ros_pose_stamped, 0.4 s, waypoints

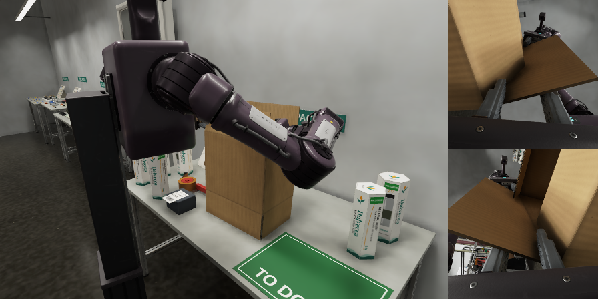R 448 53 455, -32 93 -16, 34 -4 -94, 34. L 363 343 463, 26 -96 -13, -15 -17 97, 45. Base. Camera -127 -744 725, 44 84 -32, 88 -47 -3
right_pose: {position: {x: 0.4478, y: 0.0534, z: 0.4551}, orientation: {x: -0.722, y: -0.241, z: 0.006, w: 0.648}}
right_gripper: {position: 0.0343}
left_pose: {position: {x: 0.3630, y: 0.3431, z: 0.4634}, orientation: {x: 0.751, y: 0.030, z: 0.148, w: 0.643}}
left_gripper: {position: 0.0449}
base: {forward: 0.0000, left: 0.0000, turn_left: 0.000}

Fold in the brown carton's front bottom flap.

right_pose: {position: {x: 0.4524, y: 0.0583, z: 0.4509}, orientation: {x: -0.737, y: -0.193, z: 0.045, w: 0.646}}
right_gripper: {position: 0.0272}
left_pose: {position: {x: 0.3698, y: 0.3488, z: 0.4579}, orientation: {x: 0.754, y: 0.033, z: 0.145, w: 0.640}}
left_gripper: {position: 0.0259}
base: {forward: 0.0005, left: 0.0001, turn_left: -0.001}
